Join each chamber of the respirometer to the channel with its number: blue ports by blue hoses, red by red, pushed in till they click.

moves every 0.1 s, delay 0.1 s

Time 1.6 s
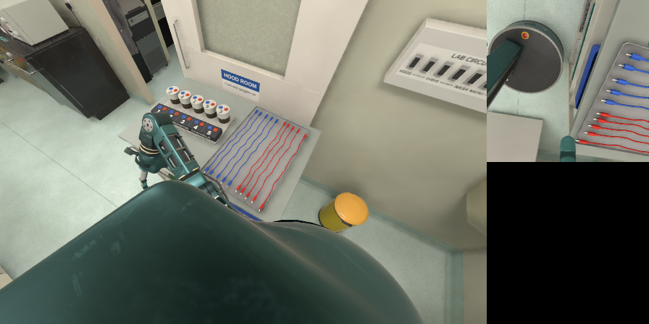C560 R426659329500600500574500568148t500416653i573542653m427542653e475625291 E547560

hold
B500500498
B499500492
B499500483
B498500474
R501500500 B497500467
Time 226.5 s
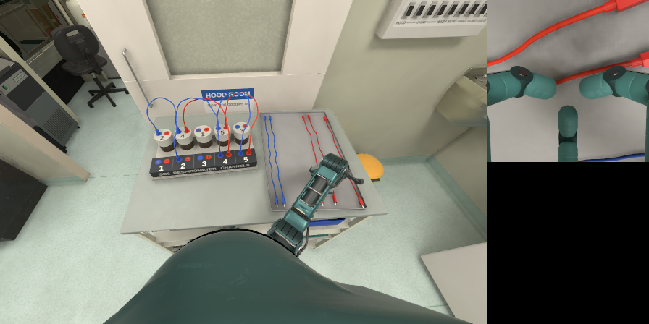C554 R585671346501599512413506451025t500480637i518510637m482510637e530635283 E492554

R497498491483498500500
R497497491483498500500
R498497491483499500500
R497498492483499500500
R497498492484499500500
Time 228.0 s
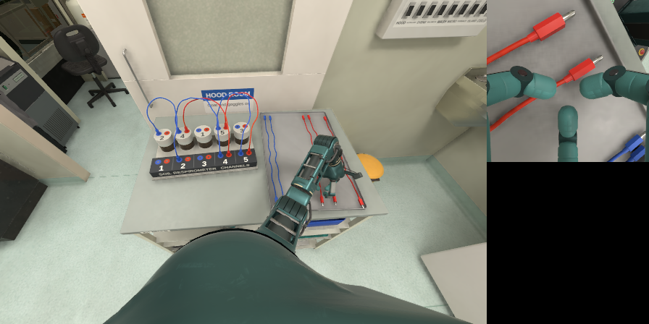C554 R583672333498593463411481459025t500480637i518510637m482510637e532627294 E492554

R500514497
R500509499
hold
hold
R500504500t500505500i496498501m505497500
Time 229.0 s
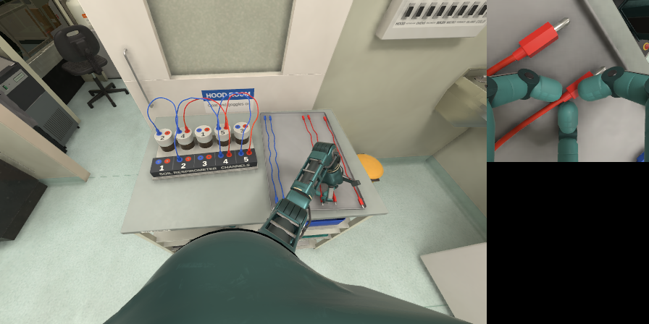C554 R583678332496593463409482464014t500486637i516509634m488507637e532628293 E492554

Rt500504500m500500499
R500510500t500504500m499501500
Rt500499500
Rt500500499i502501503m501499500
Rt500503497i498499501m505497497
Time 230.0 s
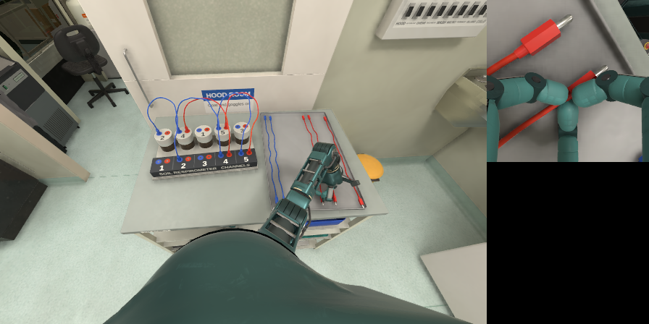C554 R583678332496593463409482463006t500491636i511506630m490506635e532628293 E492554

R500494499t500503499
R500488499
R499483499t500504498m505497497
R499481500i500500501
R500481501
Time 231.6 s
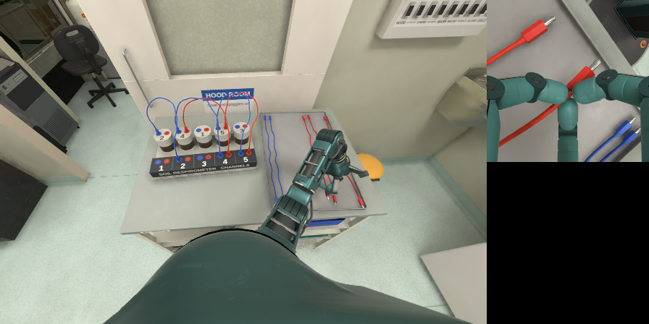C554 R583659333499594466407487465007t500491637i512507634m490506637e532625295 E492554

R498445512508504491500
R497445512508504491500t500505497i498499499m506496496
R498445512508503492500t500506496i497498498m508496495
R497446512509503492500t500507496m509495494
R496446512509504491500t500508495i496498498m510494493
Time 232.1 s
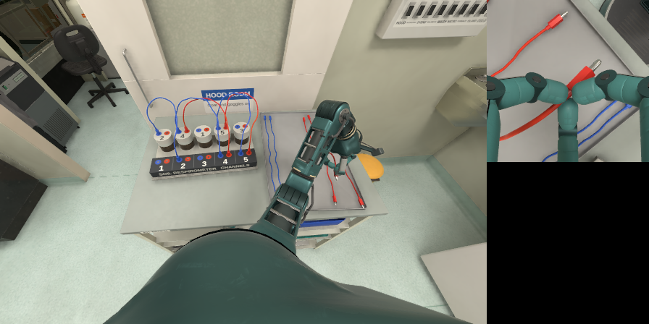C554 R582630340513597481405507471005t500491637i510506633m490506637e533617304 E492554

R493446512509503491500t500508494i496498498m511494492
R490447513509503492500t500506496i500500501m508495494
R488448513510503492500t500505497i502501502m507496496
R486448514510503492500
R483449514510503492500
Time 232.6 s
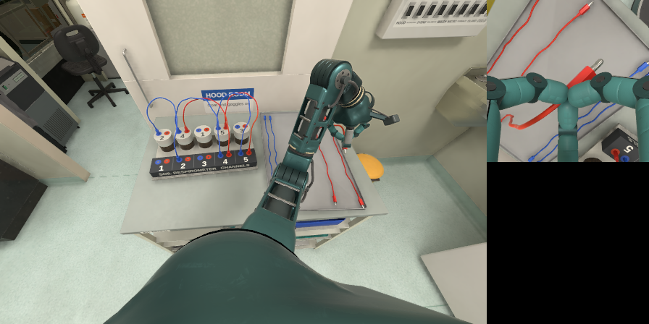C554 R578603346527596496406525479003t500491637i508505633m490506637e531607312 E492554

R480450513510503492500t500507496i499500500m508495494
R477451512510502491500t500507495i498499499m509495493
R471455507511502491500t500508494i497498498m510494492
R464460501511503492500
R457470493511504493500t500509494m512493491
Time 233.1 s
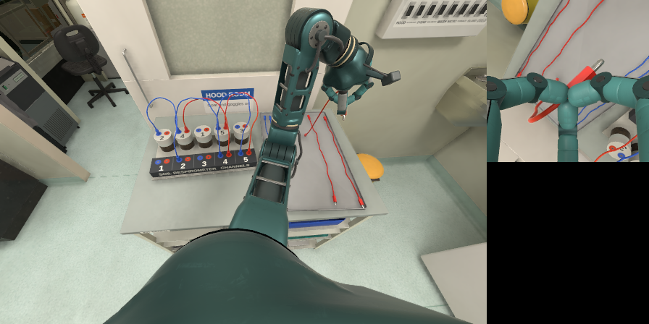C554 R567577353542590513410543490003t500491638i508505633m490506638e521594322 E492554

R451479486511503493500t500510493i497498497m513493490
R449488481510503494500i496498497
R448493479509503495500
R448495478508502496500
R448496478508501496500
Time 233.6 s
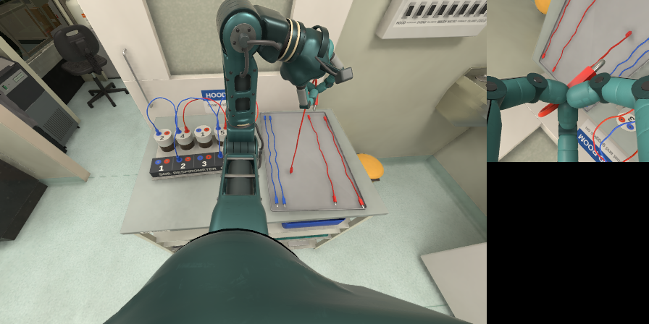C554 R542565346553580528416554505002t500492638i507504632m491505638e496595325 E492554

R448497478507500496500
R448498478506499496500
R448499478506498497500
R448500478506498497500
R448501478506498497500
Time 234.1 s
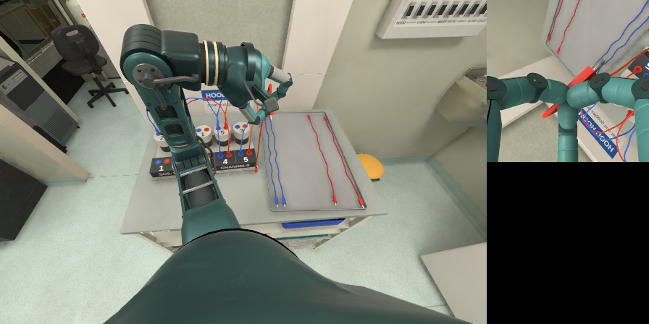C554 R514563335558571540420559512002t500492638i507504632m491505638e465599316 E492554

R448502479506497497500
R448503480506496497500
R448503480506496496500
R448504480506496496500
R448505480506495496500
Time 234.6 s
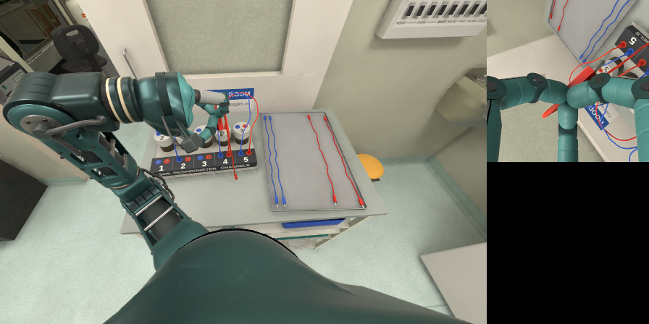C554 R482564322560561553423562515002t500492638i507504632m491505638e438607289 E492554

R449510482507495497500
R449515484507494497500
R451521487507494496500
R453526490507494496500
R457532494506494497500
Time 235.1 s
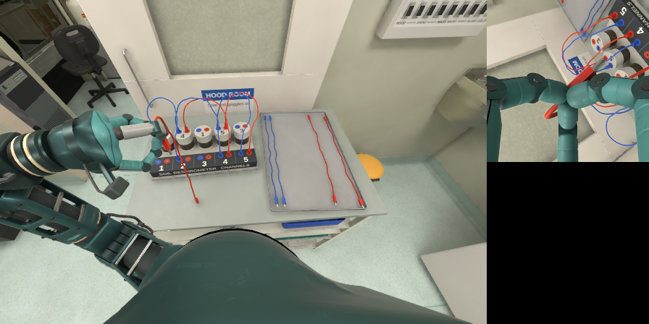C554 R457570315558549565426566516002t500492638i507504632m491505638e434615271 E492554

R463537500506494498500
R480542513505495501500
R496545525503495503500
R504546532502495504500
R504546532502495505500
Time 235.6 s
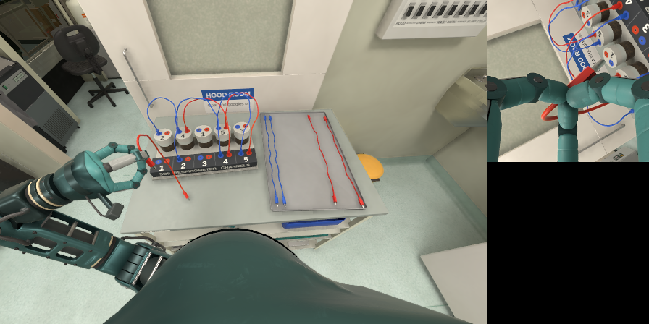C554 R442591319552541575426566516002t500492638i507504632m491505638e443627264 E492554

R503545532502495505500
R501544532502495505500
R498541535501496505500
R495539538501496506500
R492536541502498507500
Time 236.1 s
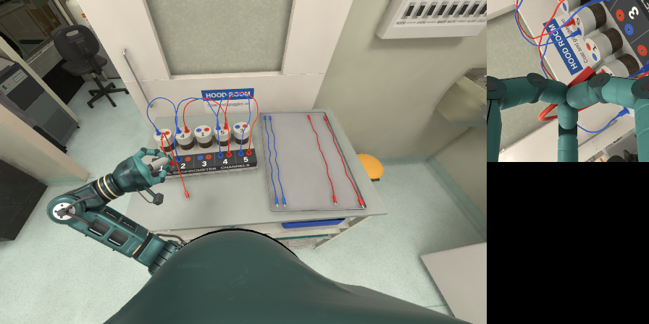C554 R443615337542542580420559512002t500492638i507504632m491505638e455635267 E492554

R491534542502499508500
R491533543501500509500
R491533543500502510500
R494535541500503510500
R498536538500503510500
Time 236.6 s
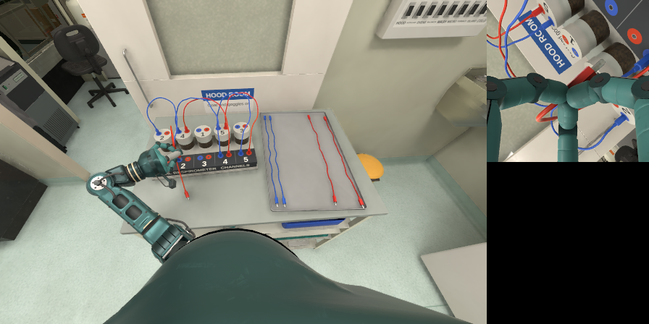C554 R439635360536545581412546514002t500492638i507504632m491505638e455631277 E492554

R500532531500503509500
R501523522500502507500
R501512511500501504500
hold
Rt500509494i498499499m512493491
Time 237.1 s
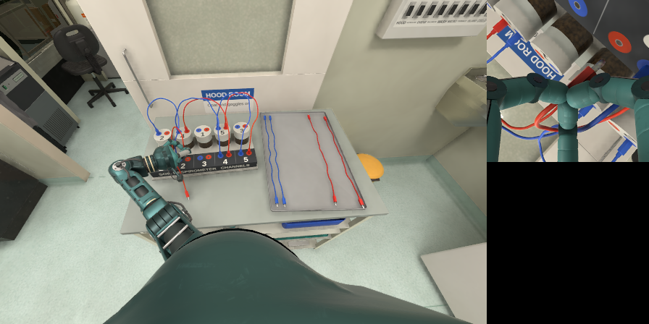C554 R439650374535549580408534519002t500492638i507504632m491505638e452623287 E492554

Rt500507496i501501501m509495494
Rt500506496i502501501m508496495
hold
hold
hold
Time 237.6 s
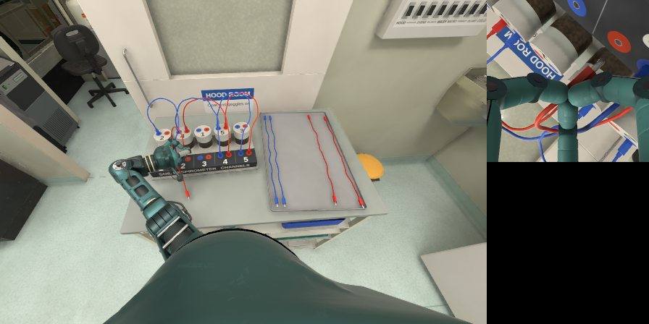C554 R439650374534550580408534519003t500491638i509505633m491505638e452623287 E492554

R500504499503500499500
R499509499507500498500
R499511498508500497500
R499510498507500498500
R499508499504500499500
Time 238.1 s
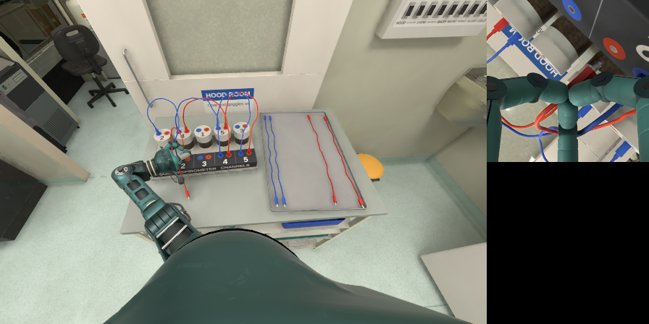C554 R439652373536542583409535521003t500491638i509505633m491505638e451623287 E492554

R500506500
R500505500
R500506500t500507495i499500500m509495494
R501508500t500508494i499499499m510494492
R501510500t500509494i498499499m511494492
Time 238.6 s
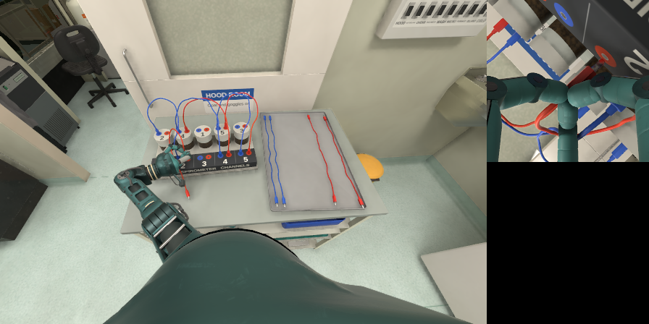C554 R438655374536539585409534523003t500491638i508505633m491505638e450621287 E492554

R501511501499500499500t500510493i498499498m512493491
R501512501497500500500t500511493i497498497m513492490
R502513500493500502500t500511492m514492489
R501514500489500503500
R501514499486500504500t500512492i497498496
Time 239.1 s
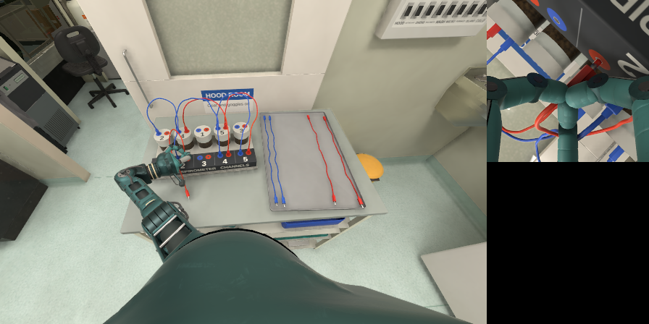C554 R438657374534545583408532520001t500491638i506504633m491505638e450621288 E492554

R501514497485500504500
R501514496486500503500
R500515497487499503500
R500517499490499502500
R501518500492500501500
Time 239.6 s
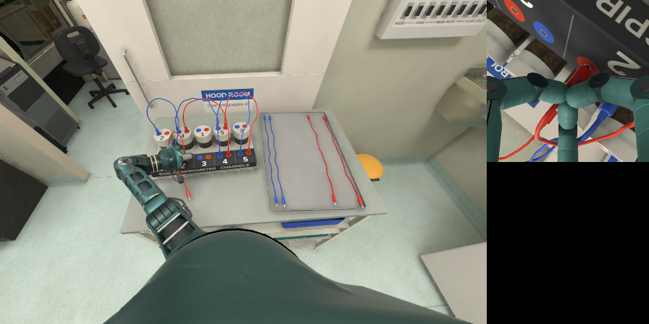C554 R438659374529564571405527514002t500491638i507504633m490506638e451621291 E492554

R502518500
R501516498
hold
hold
R500512498
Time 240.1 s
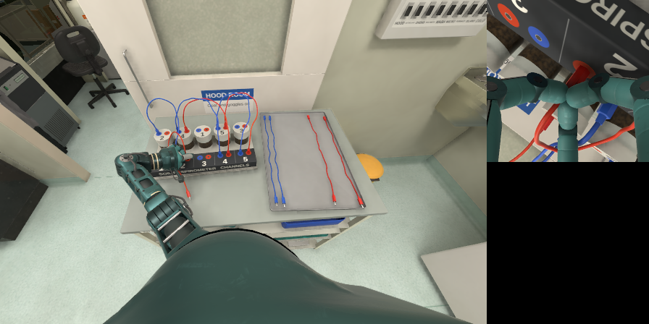C554 R438660374528568568404526513002t500491638i507504633m490506638e451621292 E492554

R500509497
R500508497
hold
hold
hold
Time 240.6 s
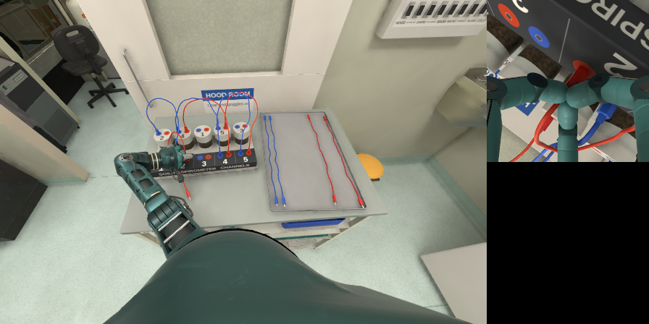C554 R438659373528568567404526513002t500491638i507504633m490506638e452621290 E492554

hold
hold
hold
hold
hold
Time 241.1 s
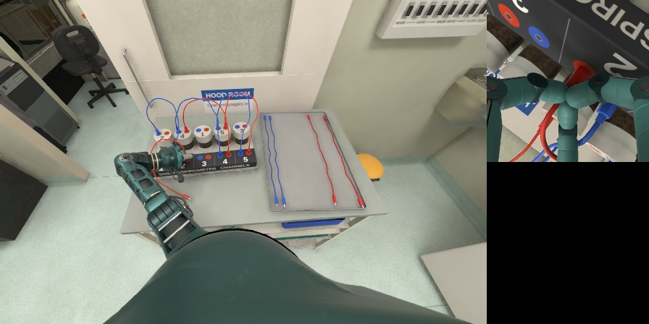C554 R438659373528568567404526513002t500491638i507504633m490506638e452621291 E492554

hold
hold
R500504499499500500500
R500500500t500508493i498499498m512493491
R500499499t500499496i504502501m503498495
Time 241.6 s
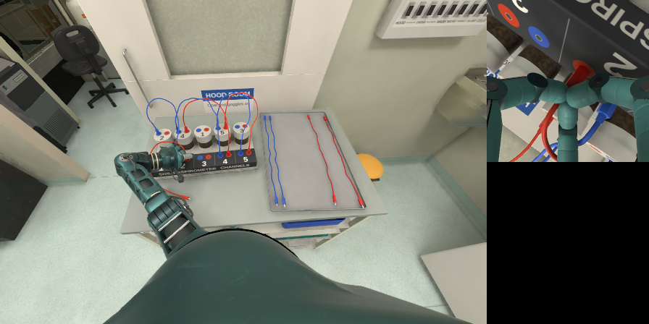C554 R438659373528568567404526513002t500491638i507504633m490506638e452621290 E492554

R499497498500499500500t500490499i509505503m494503498
R496488491501498500500t500488500i510506504m492505499
R494477483502496499500t500489500m491505500
R492466477503494499500t500496499m492505500
R490458473503492499500m496502500
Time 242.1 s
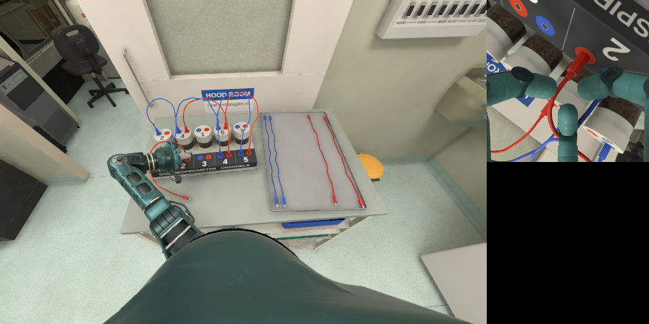C554 R436652368525567570404527509023t500479637i517510636m483510636e453625287 E492554

R490455471503490497500m499500500
R491458472502489496500m502499500
R494475477497488495500
R497492483491488493500
R499503488488488492500
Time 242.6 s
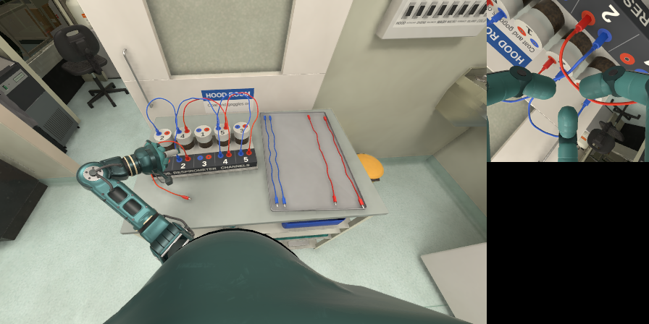C554 R432634354514567573406532489024t500480636i517510637m482510636e454631277 E492554

R500506490488487492500
R501507490488487493500
R501507489487488493500
R500506490487488493500
R500507490488487493500
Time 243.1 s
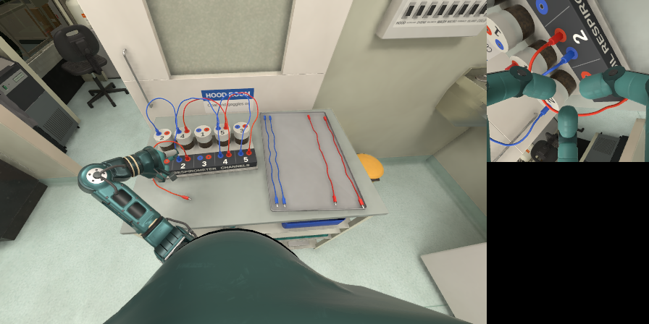C554 R431637347509582556419538456024t500480636i517510637m482510636e457633275 E492554

R500508491488487493500
R500509491488487493500
R500509492488487493500
R500509492488487493500
R499509493488487493500
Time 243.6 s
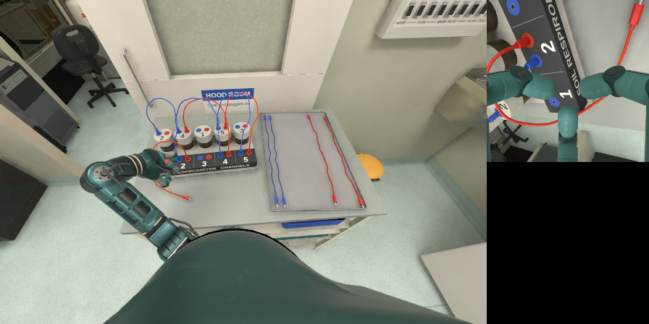C554 R431642342509592538438535430024t500480636i517510637m482510636e458634275 E492554

R499510494488486493500
R500510494488486493500
R500510494488487494500
R500511495488487494500
R500512495488486493500
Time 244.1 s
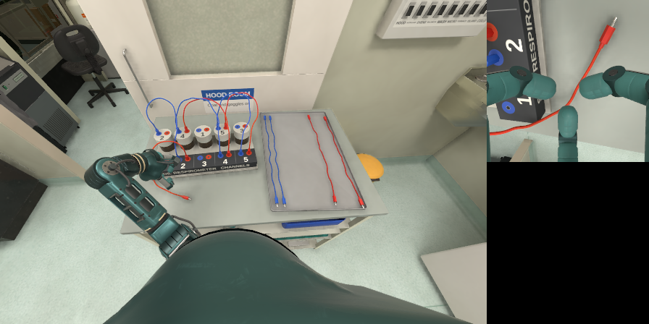C554 R431647338513597521460525412024t500480636i517510637m482510636e459634276 E492554

R500512495488486493500
R499512496488487494500
R499512497489486494500
R499513497489486494500
R499513497489486494500
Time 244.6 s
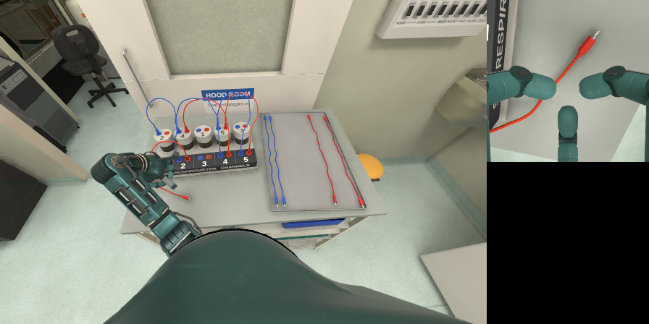C554 R431655335523597503489505401024t500480636i517510637m482510636e459633279 E492554

R499513496488486494500
R500513496488486495500
R500513497489487495500
R500511498491489496500
R499508499494492497500
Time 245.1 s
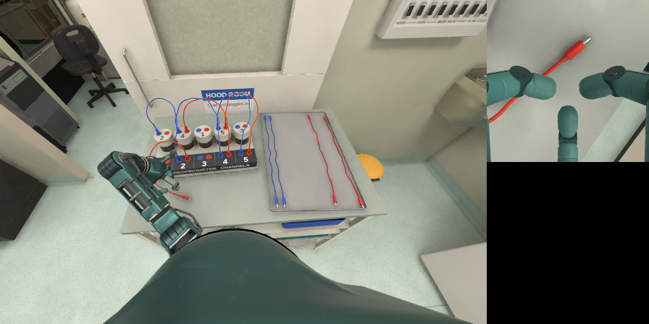C554 R431661333533594490512486402024t500480636i517510637m482510636e459632281 E492554

R500504499497496498500
hold
hold
R500500500500500501500
hold
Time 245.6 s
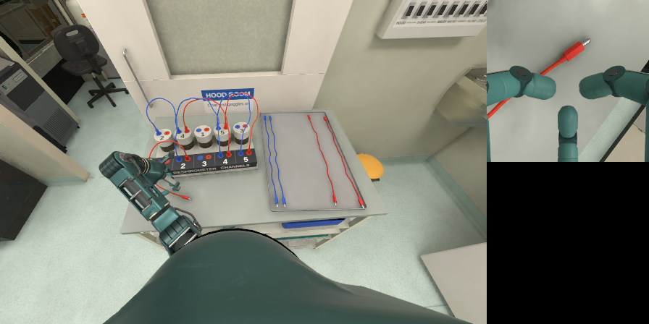C554 R431663333536593488517481403024t500480636i517510637m482510636e459631282 E492554

hold
R505511500
R511522500
R514528500
R513529500
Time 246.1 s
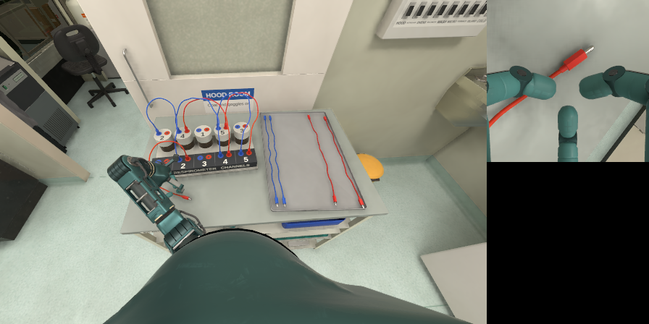C554 R434669333535593488517481403024t500480636i517510637m482510636e461633280 E492554

R508525500
R504519499
R501510500
R500504500
hold
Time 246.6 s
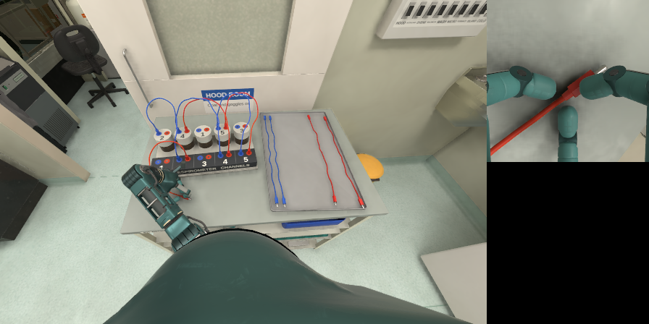C554 R437679333535593488517481403024t500480636i518510636m482510636e465637278 E492554

hold
R500503500t500504500i496498500m504498500
R500505500
R500507500t500504501i496498501
R499508500t500504500m504498500
R499509500t500504500m504498500
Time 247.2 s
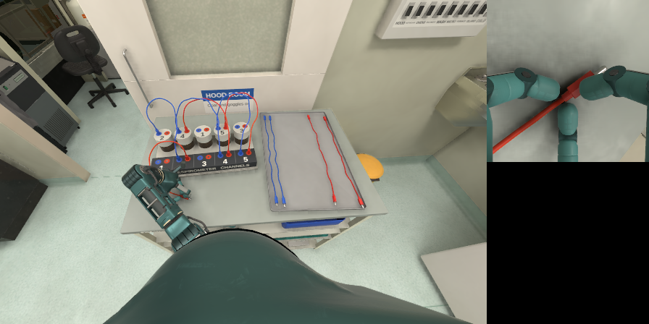C554 R437679333536593489517482403019t500483636i517510635m486508636e465637278 E492554

Rt500504500i499500502
R499509500t500504500i501501502m504498500
Rt500504500m499500500
Rt500504500i502501502
Rt500499500m500500501
